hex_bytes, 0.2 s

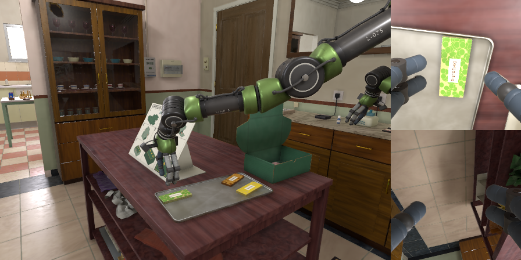R 779 231 1161, -34 92 20, -79 -16 -59, 60, tips 0 -39 145, 12 38 147, -12 38 146. L -93 338 741, 0 100 0, -51 0 86, 58, tips 0 38 145, 12 -37 147, -12 -37 147. Base. Camera 431, 0 24 97, 100 -1 0

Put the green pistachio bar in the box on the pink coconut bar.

80080080080080080085F8008008008008008008008008006B87FC937800800800896800800800800800800800800800800800800
